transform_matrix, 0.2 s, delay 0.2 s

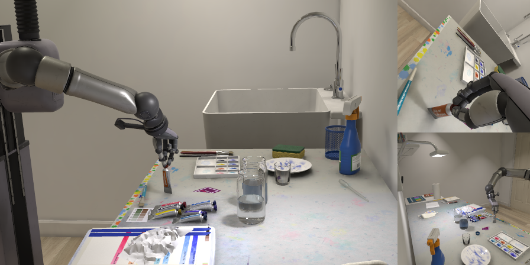R 494 -202 852, 1 1 -100, 33 94 1, 1, tips 11 32 103, 19 44 104, 5 48 105, -8 35 50. Camera 780 -1536 1265, -14 96 -24, 99 13 -4
matrix: -0.943 0.332 0.006 0.494 0.332 0.943 0.006 -0.202 -0.003 0.008 -1.000 0.852; gripper: 0.001; thumb: 0.011 0.032 0.103; index: 0.019 0.044 0.104; middle: 0.005 0.048 0.105; ring: -0.008 0.035 0.050

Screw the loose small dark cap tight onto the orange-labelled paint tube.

matrix: -0.913 0.408 0.000 0.494 0.408 0.913 0.001 -0.200 0.000 0.001 -1.000 0.846; gripper: 0.000; thumb: 0.013 0.035 0.103; index: 0.019 0.045 0.104; middle: 0.005 0.045 0.104
